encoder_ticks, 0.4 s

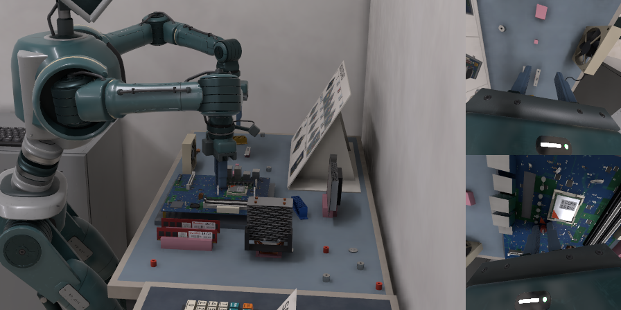R joints 97 25 -109 110 -90 72 -104, 388 -62 48, 0 0 -100, 14 -99 0, 15. L joints 100 45 -101 105 96 -85 -48, 453 189 124, 1 1 -100, -96 28 0, 48. Torso joints 344. Base. Camera 101 -1721 708, 18 93 -33, 98 -19 0
3150,2335,804,3300,1028,2873,859,15,3189,2559,902,3240,3137,1081,1507,48,344,0,0,2048

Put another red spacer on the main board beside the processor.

3155,2337,808,3303,1035,2878,859,26,3189,2560,902,3241,3137,1081,1507,48,344,0,0,2048
